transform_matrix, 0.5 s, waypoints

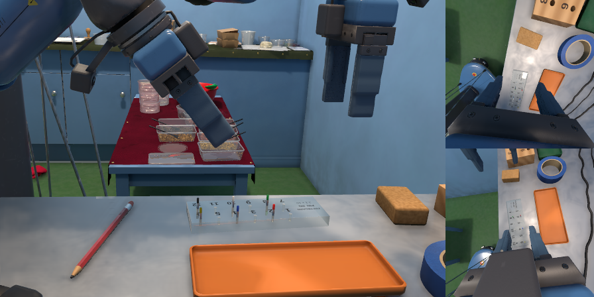R 560 -95 134, 44 42 -79, 69 -72 0, 40. L 668 42 160, 0 0 -100, 69 -72 0, 70. Camera 835 -508 276, -51 80 -32, 83 55 4
right matrix: 0.571 0.691 0.443 0.560 0.547 -0.723 0.423 -0.095 0.612 0.001 -0.791 0.134; gripper: 0.040
left matrix: 0.723 0.691 -0.002 0.668 0.691 -0.723 -0.002 0.042 -0.003 0.000 -1.000 0.160; gripper: 0.070

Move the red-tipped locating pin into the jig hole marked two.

done
